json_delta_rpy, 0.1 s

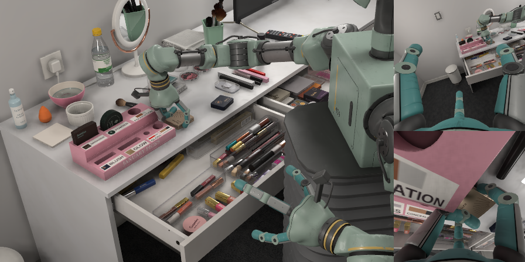R 530 -417 13, -11 -10 -99, -71 -69 15, 65, tips 0 28 103, 42 21 147, -41 21 147. L 344 267 258, 61 -79 -7, -76 -61 22, 142, tips 0 82 147, 71 -41 147, -71 -41 147. Base. Camera 482 1070 953, -2 -83 -55, -100 7 -6

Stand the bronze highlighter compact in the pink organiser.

{"right": {"position": {"x": 0.5, "y": 1.2, "z": 16.4}, "rotation": {"roll": -1.4, "pitch": -1.6, "yaw": -2.0}, "grip": 0.35}}
